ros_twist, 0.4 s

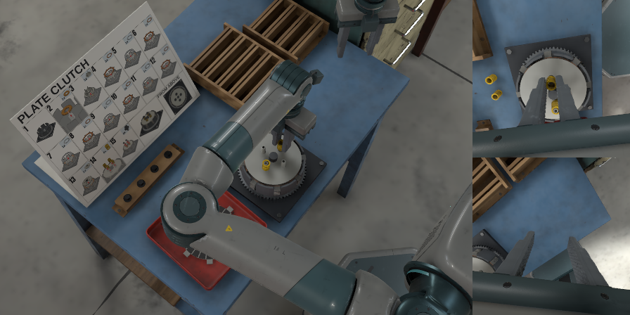R 515 -275 978, 0 0 -100, -70 -72 0, 60. L 521 -5 887, 0 0 -100, -100 -1 0, 17. Camera 191 574 2140, 28 -34 -90, -77 -63 0

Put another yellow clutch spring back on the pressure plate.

right_twist: {linear: {x: 0.000, y: 0.000, z: 0.000}, angular: {x: 0.00, y: 0.00, z: 0.00}}
right_gripper: {position: 0.060}
left_twist: {linear: {x: -0.001, y: 0.001, z: -0.025}, angular: {x: 0.00, y: 0.00, z: 0.00}}
left_gripper: {position: 0.011}
